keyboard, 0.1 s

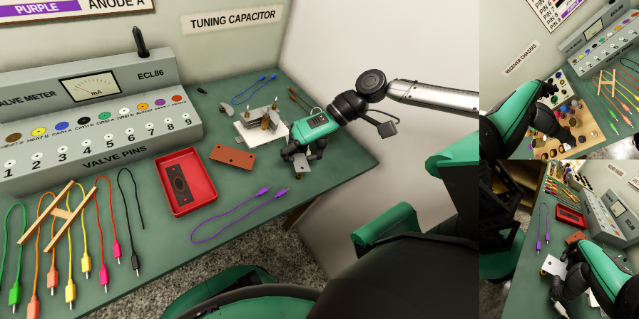R 183 414 296, 2 99 -13, -99 0 -12, 19, tips 17 23 107, 17 70 108, 7 44 66, -10 41 60, -21 41 54. L -454 191 -25, 0 100 0, 46 0 -89, 96, tips 15 12 123, 21 -106 124, 4 -106 125, -13 -107 122, -28 -104 102. Base. Head -28 47. Camera 1262, 6 81 58, 100 -7 0

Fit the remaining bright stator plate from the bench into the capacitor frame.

R> a6 r9 w8 e4 x15
